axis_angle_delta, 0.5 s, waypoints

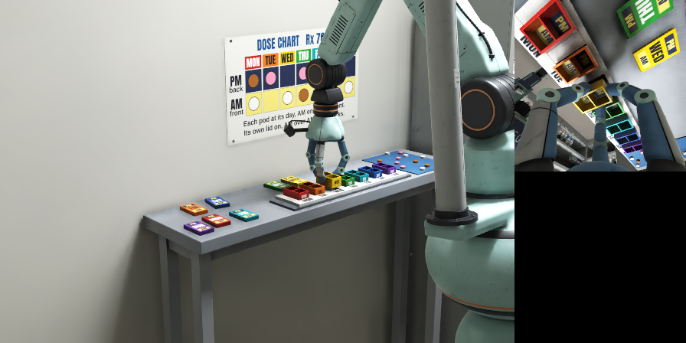R 423 21 895, 1 0 -100, 52 -86 1, 30, tips 0 -25 146, 18 9 146, -21 12 146. Base. Camera -861 1261 1416, 75 -60 -28, -63 -78 -2

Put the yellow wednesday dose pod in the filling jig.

position: 0.4 0.1 -1.2; rotation: 0.00 0.01 1.00 1.1; gripper: 1.5; thumb: -0.1 1.0 -0.4; index: -0.1 -0.2 0.0; middle: 0.8 -1.0 -0.4
base: 0.0 0.0 0.0
